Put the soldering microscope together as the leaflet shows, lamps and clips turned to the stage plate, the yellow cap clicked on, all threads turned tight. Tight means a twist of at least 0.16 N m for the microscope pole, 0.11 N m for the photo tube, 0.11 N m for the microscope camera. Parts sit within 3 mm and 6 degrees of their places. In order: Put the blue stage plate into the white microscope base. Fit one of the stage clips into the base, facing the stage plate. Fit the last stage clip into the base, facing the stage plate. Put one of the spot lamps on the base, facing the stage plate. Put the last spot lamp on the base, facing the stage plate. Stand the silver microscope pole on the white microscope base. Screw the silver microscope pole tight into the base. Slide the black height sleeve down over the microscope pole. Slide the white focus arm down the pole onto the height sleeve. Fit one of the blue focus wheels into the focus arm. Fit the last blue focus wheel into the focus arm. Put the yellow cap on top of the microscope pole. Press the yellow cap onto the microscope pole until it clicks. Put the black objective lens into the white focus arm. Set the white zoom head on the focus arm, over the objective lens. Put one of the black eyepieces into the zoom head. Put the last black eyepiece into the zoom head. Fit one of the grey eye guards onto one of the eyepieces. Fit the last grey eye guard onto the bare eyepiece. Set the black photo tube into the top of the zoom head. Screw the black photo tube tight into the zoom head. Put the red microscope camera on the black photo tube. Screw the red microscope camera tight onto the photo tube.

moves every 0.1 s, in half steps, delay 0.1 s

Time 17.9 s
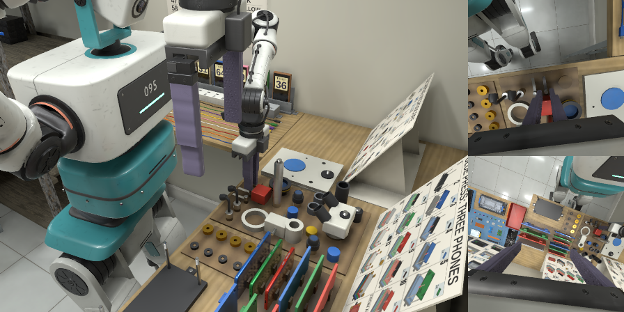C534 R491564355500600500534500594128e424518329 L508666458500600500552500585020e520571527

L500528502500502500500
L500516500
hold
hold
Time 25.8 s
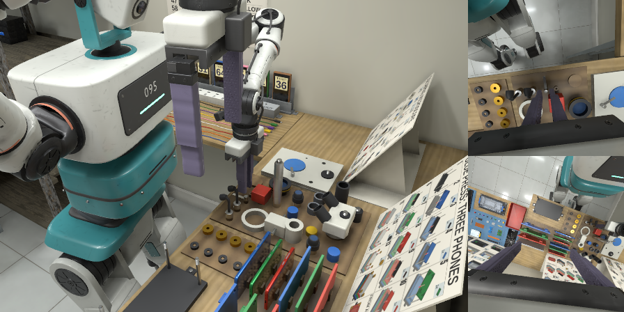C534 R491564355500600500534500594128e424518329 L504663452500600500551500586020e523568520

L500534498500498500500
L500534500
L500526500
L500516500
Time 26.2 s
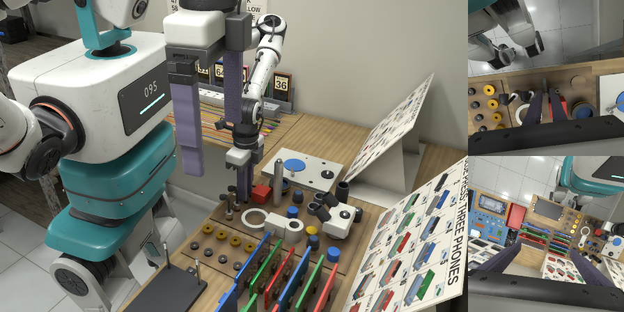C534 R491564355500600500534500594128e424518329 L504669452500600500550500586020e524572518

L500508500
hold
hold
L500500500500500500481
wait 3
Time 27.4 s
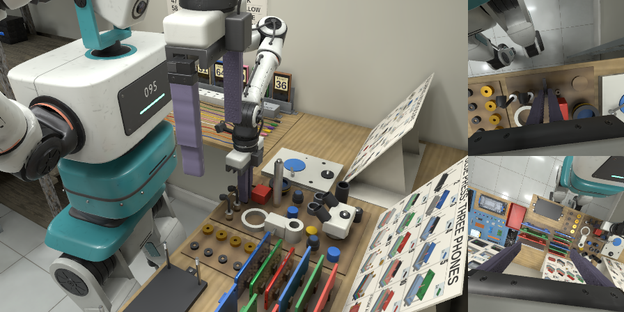C534 R491564355500600500534500594128e424518329 L504670452500600500550500586011e524572518

L508448508500492500500e488464520
L518432520500480500500
L542434542500468500500
L567448565502462500500
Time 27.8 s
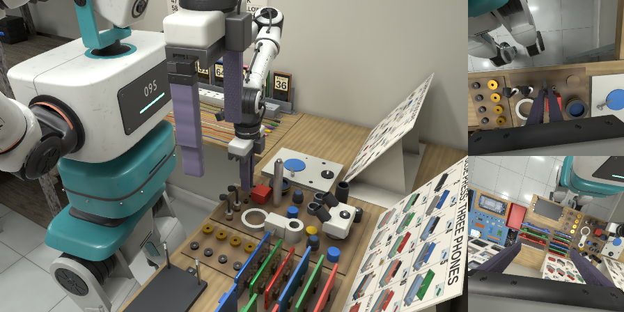C534 R491564355500600500534500594128e424518329 L507658455500600499541500591011e519565527

L581466581502456500500
L587480587502450500500
L589492587502448500500
L591500587502448500500e457510547
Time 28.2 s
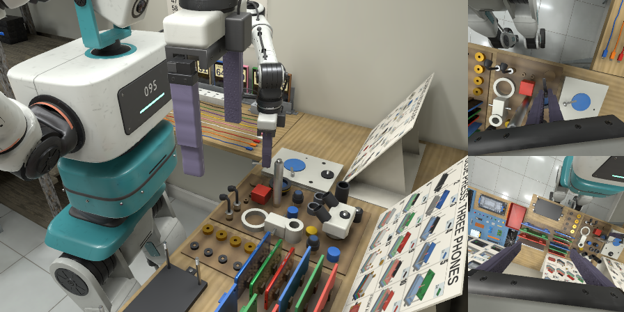C534 R491564355500600500534500594128e424518329 L525651472499600500508500600011e507568545

L591510589502448498500
L589516587502450498500
L585526585502454498500
L579532577502458498500
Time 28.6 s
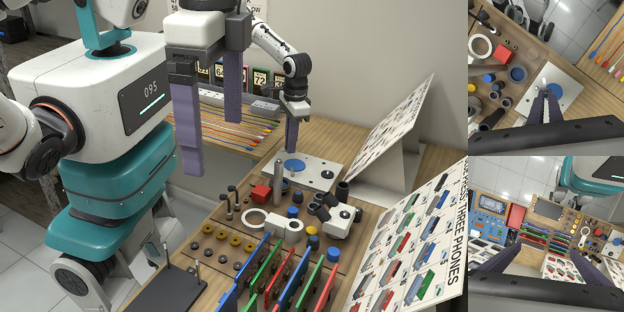C534 R491564355500600500534500594128e424518329 L544653491499600499470500595011e501571550

L563542559502466498500
L542548540502476498500
L522544520500488498500e510502492
L508534506500496498500
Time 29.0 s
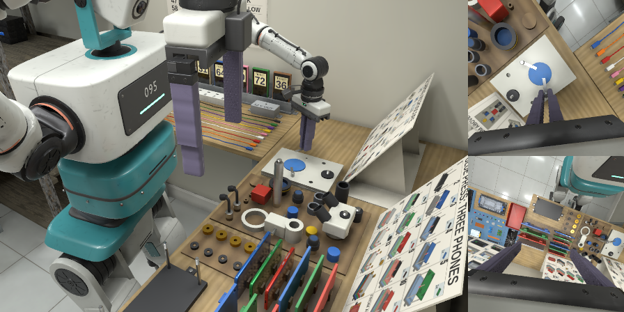C534 R491564355500600500534500594128e424518329 L556662503499600500449500586011e502573549

L502518500
hold
hold
hold
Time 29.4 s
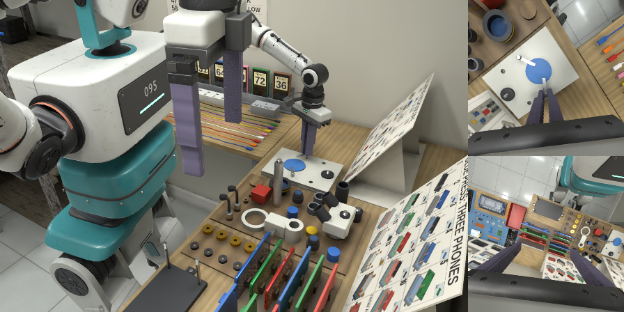C534 R491564355500600500534500594128e424518329 L556666503500600500449500586011e503573549

hold
L500502498
L500506498500498500500
L500508498
L500508500
L500506500
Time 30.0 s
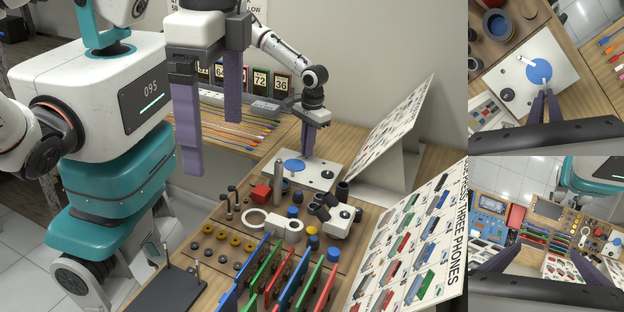C534 R491564355500600500534500594128e424518329 L556667502500600500448500585011e503573548

L500506500
L500506500
L500506500
L500506500
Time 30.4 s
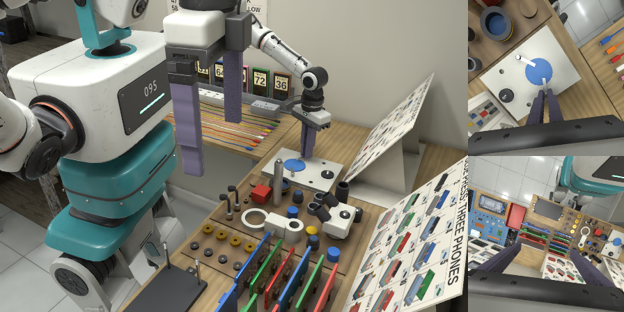C534 R491564355500600500534500594128e424518329 L556668502500600500448500585011e504574548

L500510500
L500510500
hold
hold
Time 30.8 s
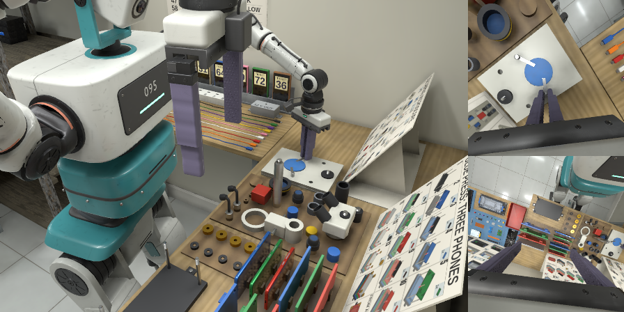C534 R491564355500600500534500594128e424518329 L556670502500600500448500585011e504574548

L500502500500500500518
hold
hold
hold
L500494500
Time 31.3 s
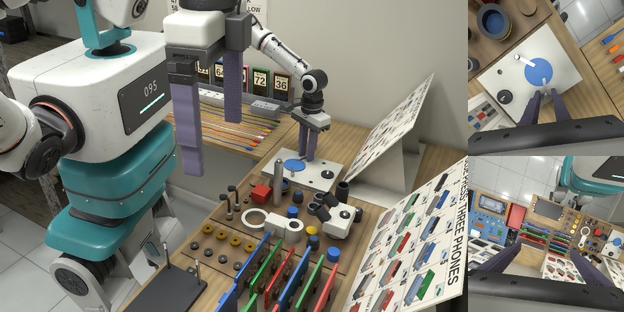C534 R491564355500600500534500594128e424518329 L556670502500600500448500585029e504574548

L500480500
L496464494500504502500
L480450478500514502500
L462442460502524504500
